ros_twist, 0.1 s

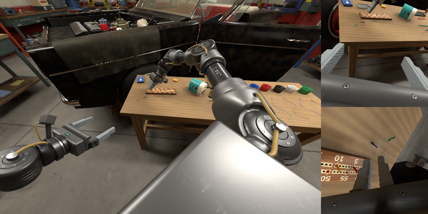R 669 -407 68, 20 58 -79, -10 81 57, 15. L 443 -17 209, 37 -83 -41, -91 -42 4, 110. Camera 112 -51 564, 53 -43 -73, -64 -77 0

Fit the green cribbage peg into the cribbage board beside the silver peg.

right_twist: {linear: {x: 0.026, y: 0.088, z: -0.012}, angular: {x: 0.07, y: -1.02, z: 1.61}}
right_gripper: {position: 0.015}
left_twist: {linear: {x: 0.000, y: 0.000, z: 0.000}, angular: {x: 0.00, y: 0.00, z: 0.00}}
left_gripper: {position: 0.110}
